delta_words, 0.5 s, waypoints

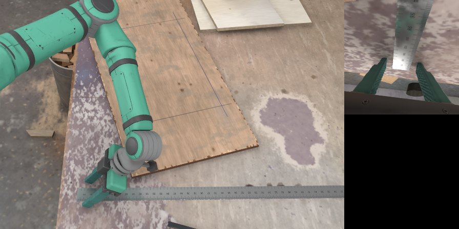R -182 1106 621, -57 82 -2, 4 0 -100, 66. Camera 1923, 4 77 64, 100 -5 0

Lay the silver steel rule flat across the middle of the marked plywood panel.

R down 3 away 1 tipaway 0 close 35
